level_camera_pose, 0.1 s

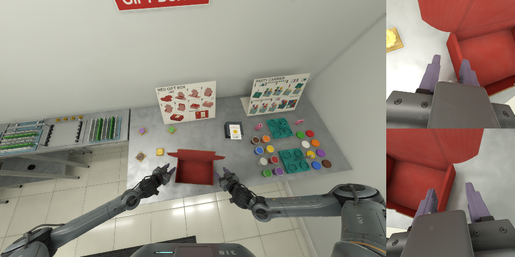R 161 803 76, -28 76 59, 93 6 37, 50. L -139 831 103, 37 75 54, 86 -7 -50, 35. Base. Head 0 66. Camera 1807, 0 91 41, 100 0 0
R540701269472576559593506537050 L465708276537575554586493450035 B500500500 E500500

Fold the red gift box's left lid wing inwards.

R546694269451570553578508562050 L460706277556570544568491427075
